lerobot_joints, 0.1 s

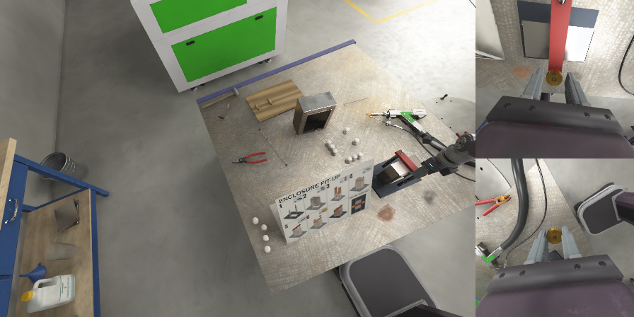R joints 40 33 39 92 0 16 -107, 336 -418 217, 0 0 -100, -92 40 0, 29. L joints -37 70 15 52 0 43 -148, 475 -126 174, -1 1 -100, -9 -100 0, 43. Torso joints 818. Base. Camera 425 591 1014, 45 -5 -89, -36 -93 -13
{"right_j1.pos": 39.7, "right_j2.pos": 32.5, "right_j3.pos": 39.3, "right_j4.pos": 91.9, "right_j5.pos": 0.3, "right_j6.pos": 16.4, "right_j7.pos": -106.6, "right_grip.pos": 31, "left_j1.pos": -37.2, "left_j2.pos": 70.1, "left_j3.pos": 15.2, "left_j4.pos": 51.9, "left_j5.pos": -0.1, "left_j6.pos": 43.0, "left_j7.pos": -148.1, "left_grip.pos": 46, "t1.pos": 818.2, "forward.pos": 0.0, "left.pos": 0.0, "turn_left.pos": 0.0}

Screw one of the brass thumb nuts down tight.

{"right_j1.pos": 39.7, "right_j2.pos": 32.5, "right_j3.pos": 39.3, "right_j4.pos": 92.0, "right_j5.pos": 0.3, "right_j6.pos": 16.3, "right_j7.pos": -106.6, "right_grip.pos": 0, "left_j1.pos": -37.2, "left_j2.pos": 69.0, "left_j3.pos": 15.5, "left_j4.pos": 52.7, "left_j5.pos": 0.0, "left_j6.pos": 43.1, "left_j7.pos": -148.1, "left_grip.pos": 46, "t1.pos": 818.3, "forward.pos": 0.0, "left.pos": 0.0, "turn_left.pos": 0.0}
